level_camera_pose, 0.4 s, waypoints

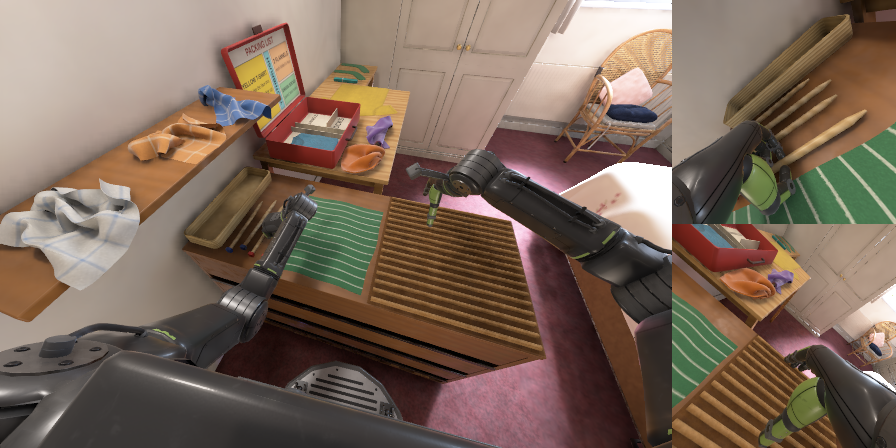R 259 448 438, 0 100 0, 21 0 98, 96, tips 15 -12 123, 21 106 124, 4 106 125, -13 107 122, -28 104 102. L -196 629 476, -5 100 2, 95 5 -30, 1, tips 18 -34 106, 18 -57 108, 6 -44 65, -10 -42 57, -22 -41 52. Base. Head 12 50. Camera 1316, 0 77 64, 100 0 0
R565612359500600500521500598096t500500500i500500500m500500500r500500500l500500500 L451657369495600502595505470001t500500500i500500500m500500500r500500500l500500500 B500500500 E500500

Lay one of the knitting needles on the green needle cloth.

L451652369494600503595507470001t501498499i501504499r500499500 E499500
